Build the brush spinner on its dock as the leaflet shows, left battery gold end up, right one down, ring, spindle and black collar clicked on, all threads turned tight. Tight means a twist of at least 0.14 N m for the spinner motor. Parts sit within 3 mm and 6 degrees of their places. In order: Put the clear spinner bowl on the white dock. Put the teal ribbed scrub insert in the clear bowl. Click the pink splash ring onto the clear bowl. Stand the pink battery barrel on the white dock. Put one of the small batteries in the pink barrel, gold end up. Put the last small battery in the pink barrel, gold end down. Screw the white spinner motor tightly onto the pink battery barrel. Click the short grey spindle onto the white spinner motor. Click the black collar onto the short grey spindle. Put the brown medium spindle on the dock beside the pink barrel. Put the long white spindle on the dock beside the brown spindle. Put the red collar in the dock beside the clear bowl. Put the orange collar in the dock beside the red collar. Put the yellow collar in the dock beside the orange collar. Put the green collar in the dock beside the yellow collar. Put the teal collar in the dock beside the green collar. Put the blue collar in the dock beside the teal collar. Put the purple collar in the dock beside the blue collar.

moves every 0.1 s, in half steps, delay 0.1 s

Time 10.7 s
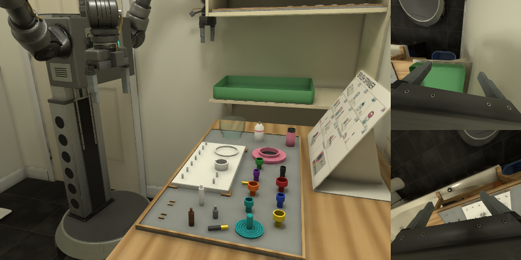C520 R441549452500600500546500589110e381467450 L515527670500600500546500589110e463432634

hold
L495500494
L485500483498502501500
L471500463495506503500
L455502446489510505500e479496468
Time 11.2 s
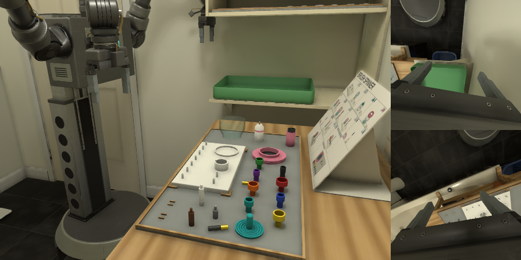C520 R442549452500600500546500589110e381467450 L512528667499600499547502588110e461431632

L443502430487514509500e477498453
L436502420485516510500e479502444
L433502415482516509500e472498453
L434504412480518510500e469496464
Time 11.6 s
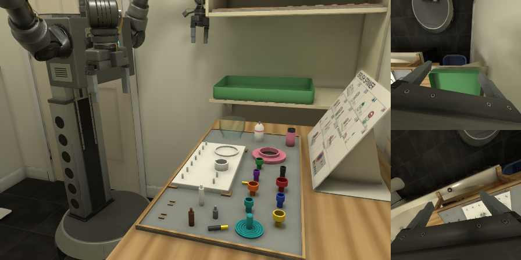C520 R442549452500600500546500589110e381467450 L501528652493599489555512582110e456431622

L436502411479518511500e473500464
L437502411479520511500
L439502410478520509500
L441502404475520508500
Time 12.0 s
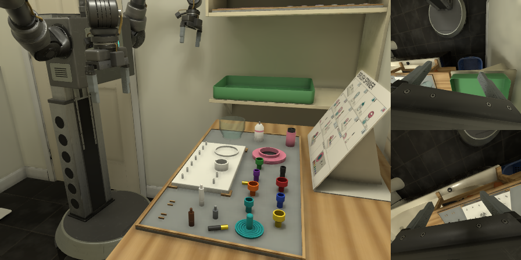C520 R442549452500600500546500589110e381467450 L489529635485596477564527572110e450431616

L443500403475520508500e483504470
L446500404475518508500e488508468
L449500402476518505500e488506472
L452500399476518505500e487502482
